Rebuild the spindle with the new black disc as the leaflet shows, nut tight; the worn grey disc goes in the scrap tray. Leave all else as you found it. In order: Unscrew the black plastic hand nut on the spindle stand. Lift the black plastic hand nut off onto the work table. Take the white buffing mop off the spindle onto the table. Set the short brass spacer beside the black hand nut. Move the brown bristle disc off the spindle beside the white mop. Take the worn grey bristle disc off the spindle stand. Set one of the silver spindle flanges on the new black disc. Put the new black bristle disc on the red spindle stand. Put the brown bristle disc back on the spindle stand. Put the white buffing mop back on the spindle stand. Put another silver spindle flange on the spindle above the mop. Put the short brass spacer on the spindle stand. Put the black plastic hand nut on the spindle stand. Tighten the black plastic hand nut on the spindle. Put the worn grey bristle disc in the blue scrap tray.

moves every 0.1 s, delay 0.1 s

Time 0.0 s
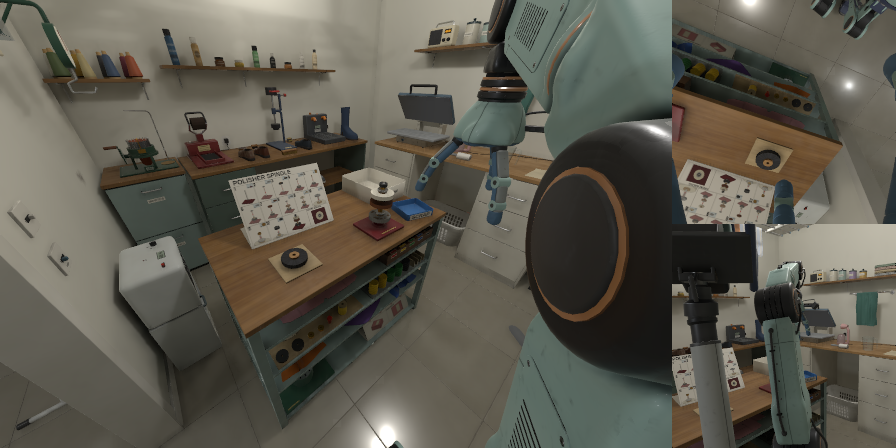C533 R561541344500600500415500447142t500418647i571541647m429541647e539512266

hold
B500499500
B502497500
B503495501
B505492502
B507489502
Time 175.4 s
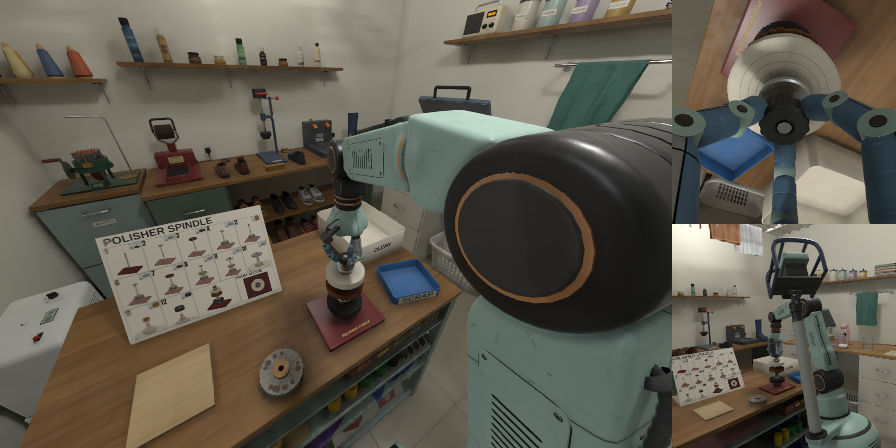C533 R507592359500600500460500591028t500478646i520511646m481511646e535515278

R500499500500556500500
R500499501500556500500
R500499501500556500500
R500499500500555500500
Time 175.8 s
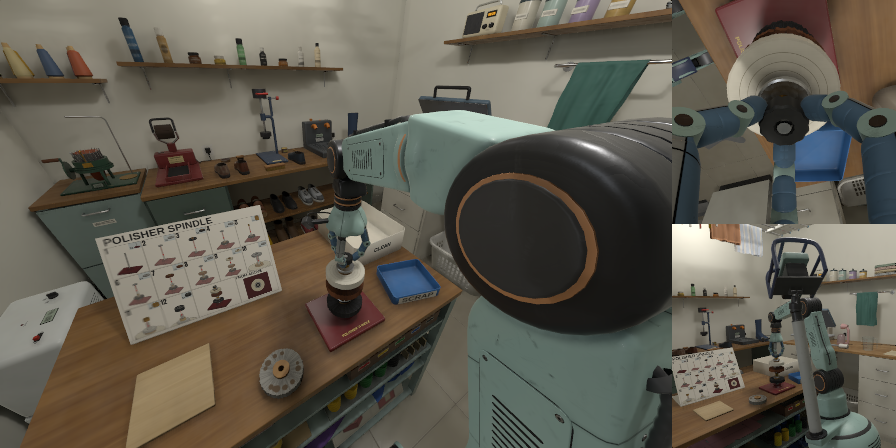C533 R507592359499600500541500591028t500478646i519511646m481511646e535515278

R500499500500555500500
R500499500500555500500
R500499500500556499500
R500499501500556499500
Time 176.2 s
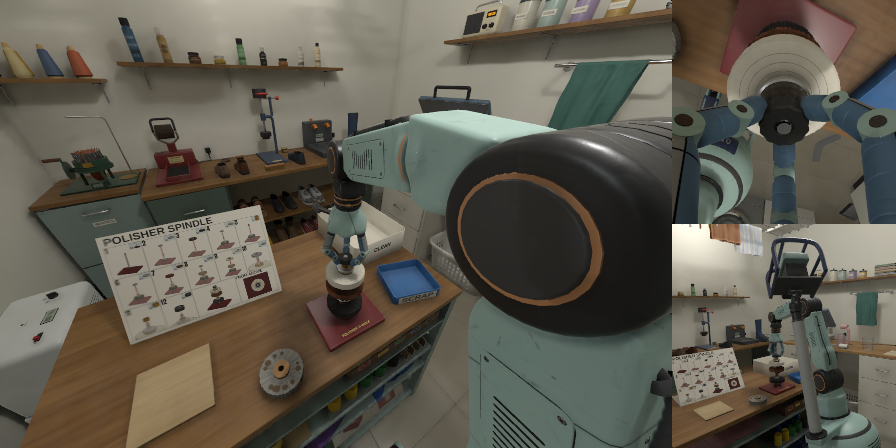C533 R506593359499600501595500532028t500478646i519511646m481511646e535515277

R500499501500555500500
R500499500500555500500t500527485i467481475m532481476
R500499500500556500500t500509496i487492494m512492494
R500499500500553500500t500499500i501500500m499500500
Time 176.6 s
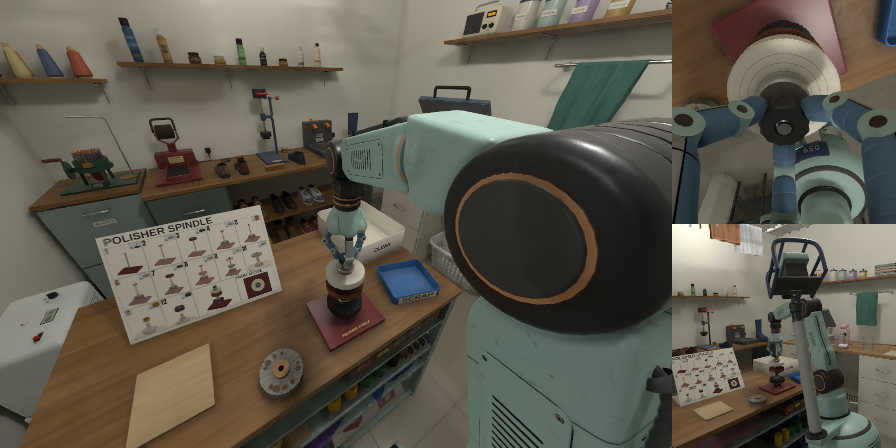C533 R506593359500600500587500452029t500478646i519511646m481511646e535515278

R500499500500532500500t500497500i502501500m498501500
R500499500500511500500t500496500i503502500m496502500
Rt500494500i505504500m494503500
hold
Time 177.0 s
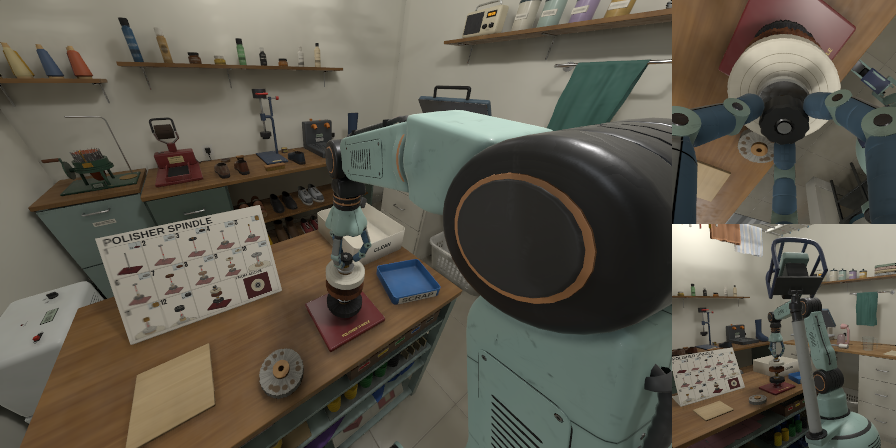C533 R506592359500600500553500415035t500474646i522512646m478513646e535515278

R500500500500496500500i503502500m497501500
R500500500500477500500
R500500500500456500500
R500500500500446500500
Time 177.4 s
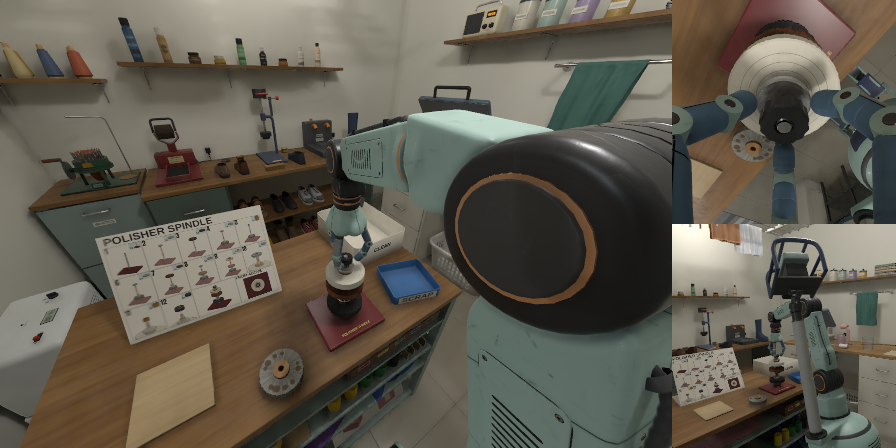C533 R506592359500600500565500424045t500470646i526515647m474515646e535515278

R500500500500445500500
R500500500500444501500
R501500500500445501500
R501500500500445500500
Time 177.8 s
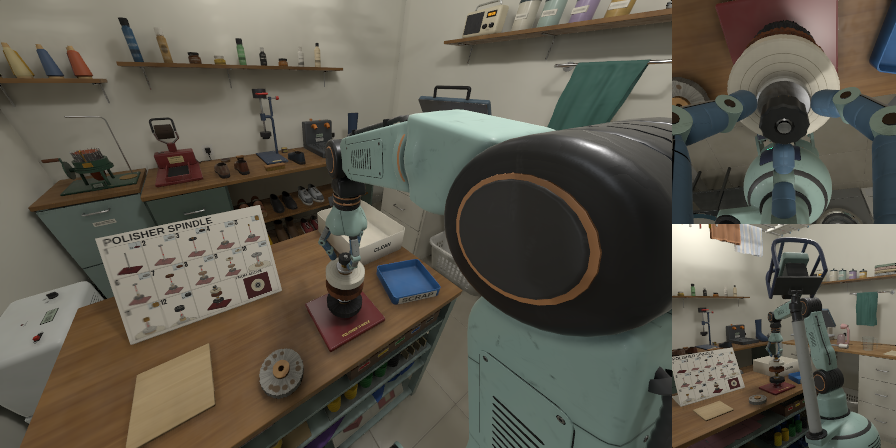C533 R506592359500600501600500495045t500469646i526515646m474515646e535515277

R500500500500444500500
R500501500500444500500
R500501500500445500500
R500500500500445500500
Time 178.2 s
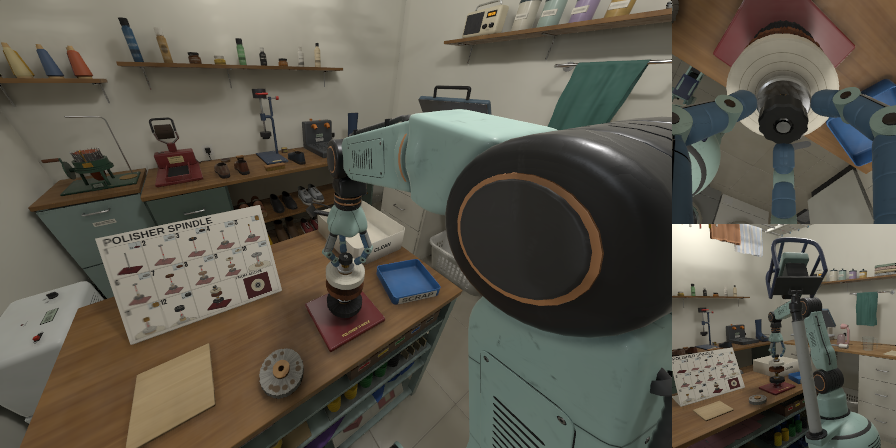C533 R507592359499600501571500571045t500469646i526515646m474515646e535515277

R500500500499445500500
R500500501499444500500
R500500501500444500500
R500500500500445500500
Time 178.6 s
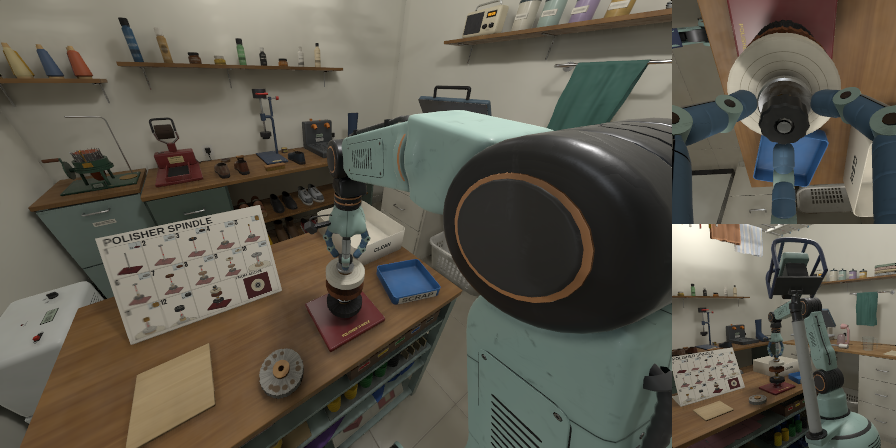C533 R507592359500600500495500600045t500469646i526515646m474515646e535515278

R500499500500445500500
R500500500500445500500
R500500500500444500500
R500500500500445500500
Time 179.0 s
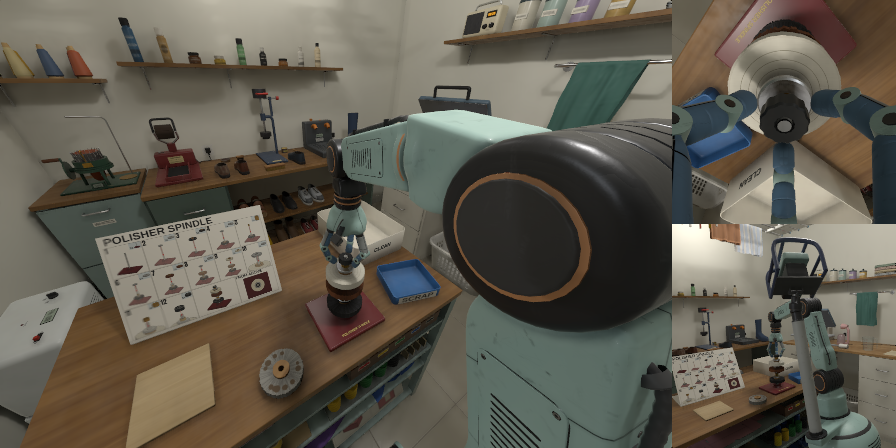C533 R507592359500600500423500563045t500469646i526515646m474515646e535515278

R500500500500445500500
R500500500500444500500
R500500500499444500500
R500500500499444500500
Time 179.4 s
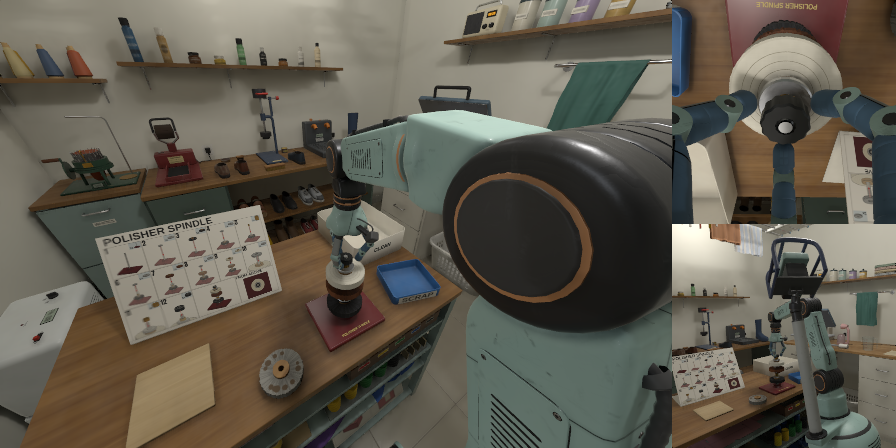C533 R507592359500600500401500485045t500469646i526515646m474515646e535515278

R500500500500445501500
R500500500500445501500
R501500500500445500500t500504500i496498500m504498500
R500500500500445500500
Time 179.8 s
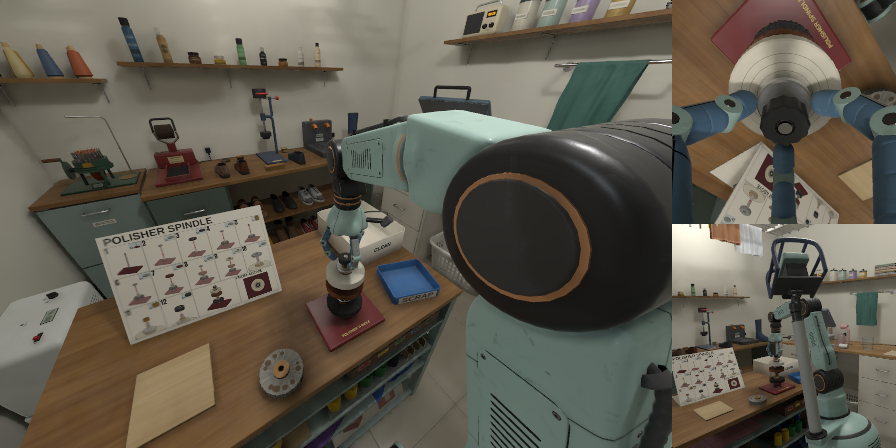C533 R507592359500600500445500416045t500469646i526515646m474515646e535515278

R500500500500449500500i496497500
R500500500500468500500t500504500i496497500m504498500
Ri496497500m501500500
Rt500504501i496498500m499500500
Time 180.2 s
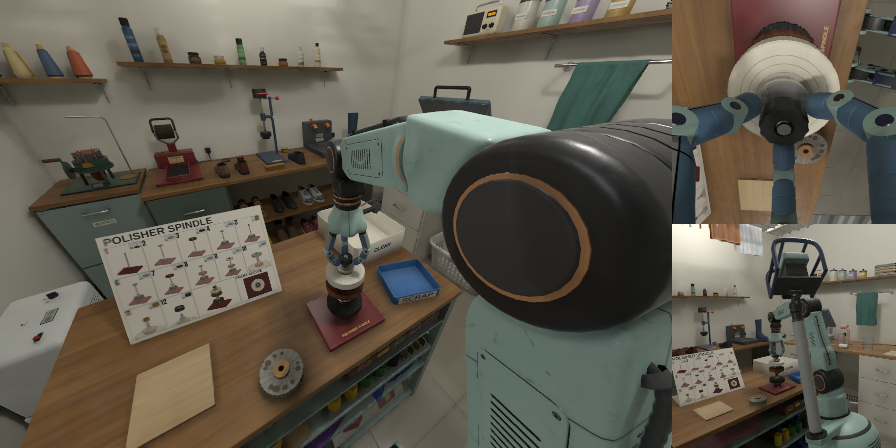C533 R507592359501600500511500401036t500474646i522513647m477513646e535515278

Rt500504501i499500500
R500500500500504500500t500507497i490494495m511494495
R500500500500523500500t500520490i474485484m528485485
R500500500500544500500t500529481i463478470m538478472
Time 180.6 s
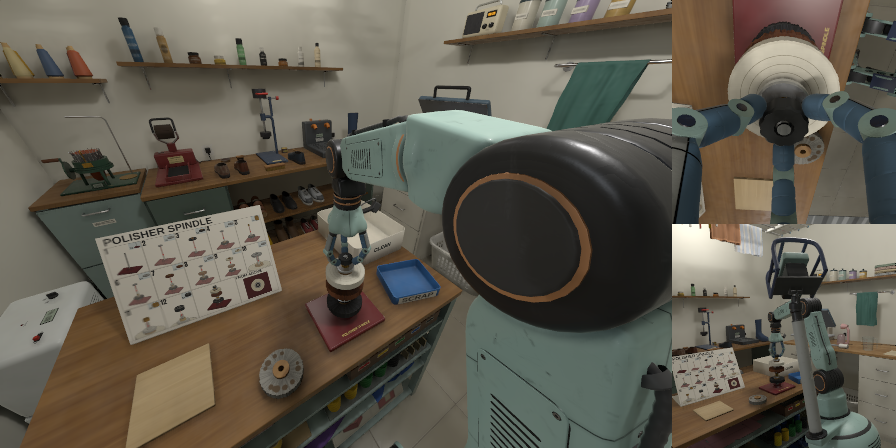C533 R507592359501600500510500400032t500477647i520512647m477513646e535515278

R500499500501554500500t500527484i465481474m534479476
R500499500501555500500t500527484i464481473
R500499500500555500500t500529481i461480468m536476471
R500499501500555500500t500532479i459478464m539475467
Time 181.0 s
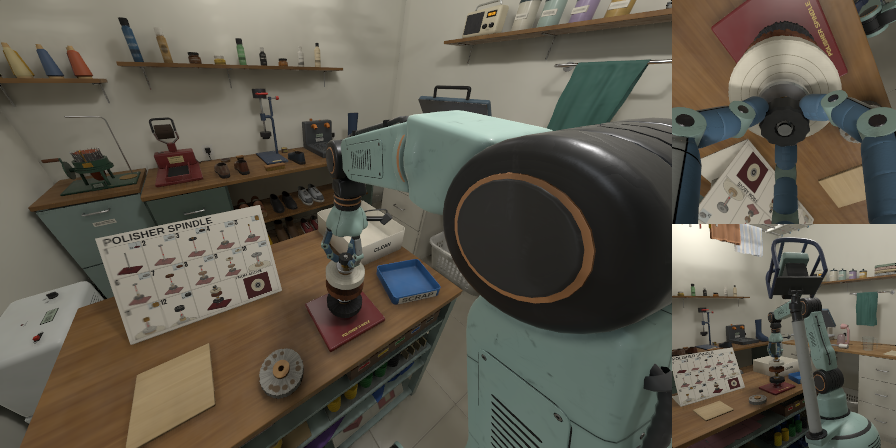C533 R507593359500600500441500420029t500479645i520510646m480513645e535515278

R500499501500556499500
R500499501500556499500i458478464m538474467
R500499501500555500500
R500499501501555500500
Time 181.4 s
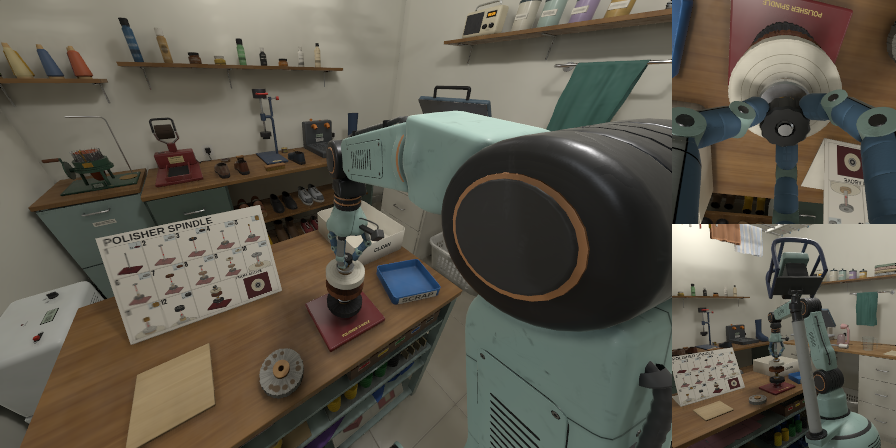C533 R507593359500600499400500490028t500479645i520509646m481514645e535515278

R500499502500555499500
R500499502500555500500
R501499502500555500500i458480464m537473468
R501499501500556499500
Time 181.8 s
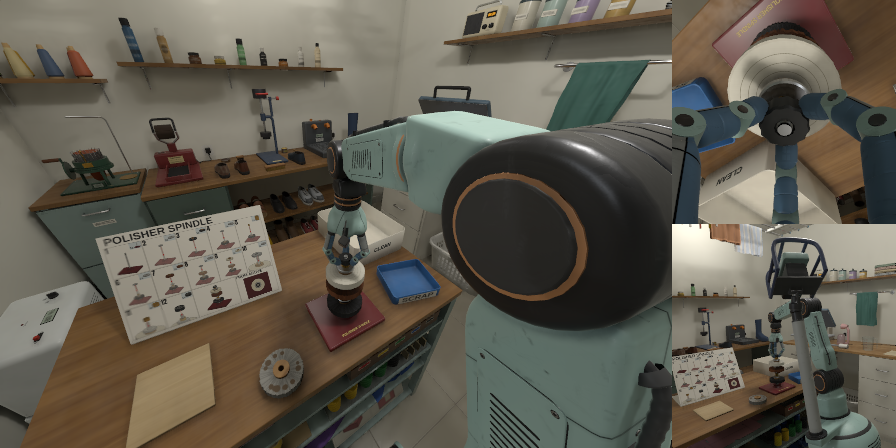C533 R507593359499600499425500567028t500479645i520509646m481513645e535515278

R501499502500555499500
R501499502500555500500
R502499501500555500500
R502499501500556499500
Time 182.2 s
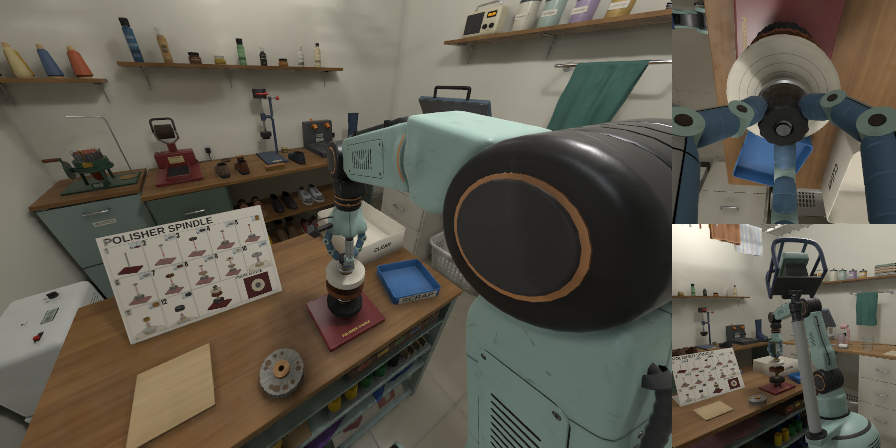C533 R507593359499600500499500600028t500478645i519509645m481512645e535515278

R502499501500555499500
R502499501500556500500
R502499500500556500500t501533478i458481465m537474468
R502499500500555499500
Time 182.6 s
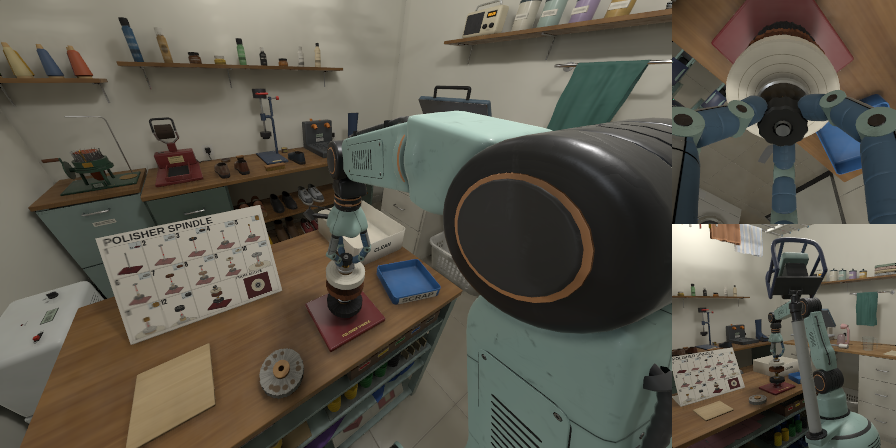C533 R507593359499600500574501567028t500478645i519509645m480512645e535515278

R501499500500555499500
R501499499500555500500t501534478i460481466
R501499499500555500500
R501499499500556499500t501526485i468483477m532480478
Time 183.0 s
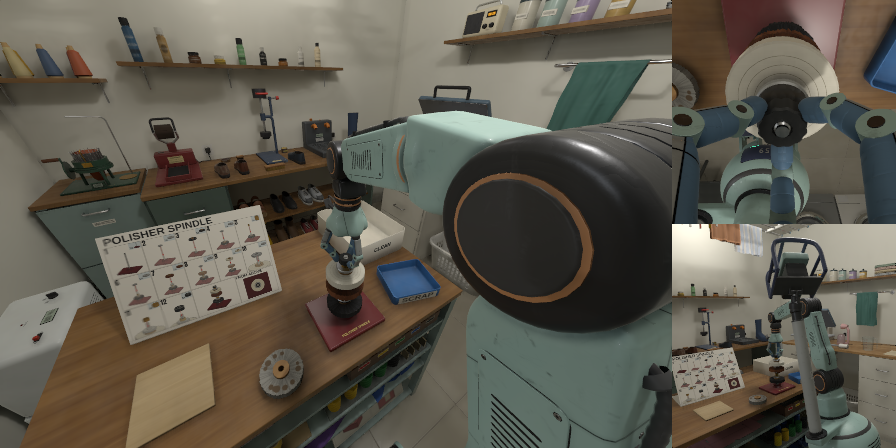C533 R507593359500600500600500490028t500478645i517510645m479510646e535515278

R501499499500556499500t500510496i488494494m512492495
R500499499501551500500t500499500i501500500m499500500
R500499500501532500500t500497500i502502500m498501500
Rt500495500i503502500m496502500
